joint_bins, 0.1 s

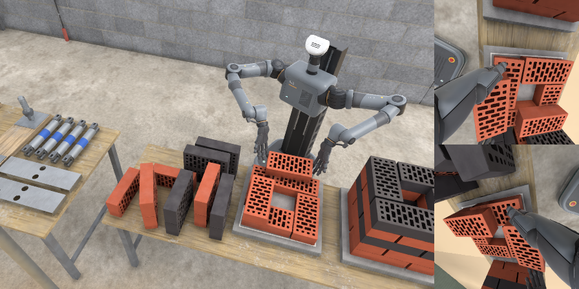R joints 81 52 -78 99 -90 34 -2, 569 110 262, 43 90 -8, 1 -9 -100, 28, tips 58 103 74, 33 142 97, 6 153 101, -22 149 91. L joints 95 130 -108 135 -95 40 6, 462 332 240, 92 -26 -28, 24 -18 95, 28, tips 58 -103 74, 33 -143 97, 6 -153 101, -23 -150 89. Torso joints 476. Base. Camera 1604 650 1455, -52 -46 -72, -69 72 5

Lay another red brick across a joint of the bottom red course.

128 129 128 129 128 128 128 75 128 128 128 128 128 128 128 128 128 128 127 129 128 128 128 128 127 128 129 74 128 128 128 128 128 128 128 128 128 128 128 128 128 128 128 128
